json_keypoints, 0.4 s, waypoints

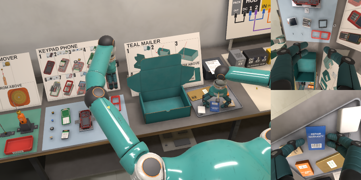R 519 -223 10, 0 1 -100, 39 92 1, 56, tips 0 -37 134, 12 36 136, -12 36 136. L 647 285 188, -1 0 -100, 100 -2 -1, 42, tips 0 30 145, 12 -29 146, -12 -29 146. Base. Camera -371 311 1096, 72 -9 -69, -19 -98 -6
{"right": {"points": [518.9, -223.9, 129.6, 504.5, -257.7, 9.3, 534.0, -187.8, 10.0], "thumb": [0.0, -37.3, 134.0], "index": [11.5, 35.7, 136.1], "middle": [-11.5, 35.7, 136.0]}, "left": {"points": [648.0, 284.9, 307.7, 678.2, 284.9, 187.5, 615.9, 285.9, 188.0], "thumb": [0.0, 30.3, 145.1], "index": [11.5, -29.1, 146.1], "middle": [-11.5, -29.1, 146.1]}, "base": [0.0, 0.0, 0.000]}

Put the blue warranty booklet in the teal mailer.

{"right": {"points": [519.0, -224.3, 126.2, 509.2, -246.7, 6.0, 529.0, -199.4, 6.5], "thumb": [0.0, -25.1, 129.3], "index": [11.5, 23.7, 130.1], "middle": [-11.5, 23.7, 130.0]}, "left": {"points": [648.4, 284.7, 307.4, 678.7, 284.8, 187.1, 616.2, 285.8, 187.7], "thumb": [0.0, 30.4, 145.1], "index": [11.5, -29.2, 146.1], "middle": [-11.5, -29.2, 146.1]}, "base": [0.1, -0.3, 0.000]}
